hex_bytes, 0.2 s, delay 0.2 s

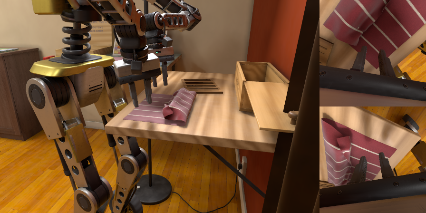R -50 215 619, 9 98 20, -93 15 -33, 28. L 0 215 813, 11 98 -17, -96 6 -27, 28. Base. Camera 271, 0 35 94, 100 1 0

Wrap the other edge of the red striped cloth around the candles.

7D584C8187677AF644BEA7C681F8087D773F650BFB800800800
